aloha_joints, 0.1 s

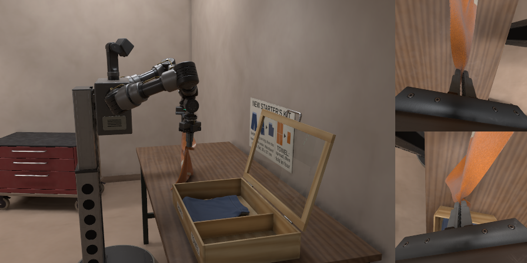R joints 117 35 -120 127 -66 12 -116, 420 -241 248, -5 1 -100, 91 42 -4, 3. L joints 114 21 -113 114 -69 18 83, 463 155 267, -6 1 -100, -99 14 6, 6. Torso joints 803. Base. Camera 77 -2017 717, 21 95 -22, 98 -21 -1
[1.988, 0.371, -1.968, 1.988, -1.203, 0.316, 1.443, 0.06, 2.038, 0.609, -2.094, 2.224, -1.144, 0.212, -2.026, 0.03, 0.803, 0.000, 0.000, 0.000]

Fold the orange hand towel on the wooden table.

[2.052, 0.407, -1.926, 2.060, -1.226, 0.392, 1.556, 0.06, 2.119, 0.637, -2.075, 2.229, -1.175, 0.321, -2.070, 0.00, 0.804, 0.000, 0.000, 0.000]
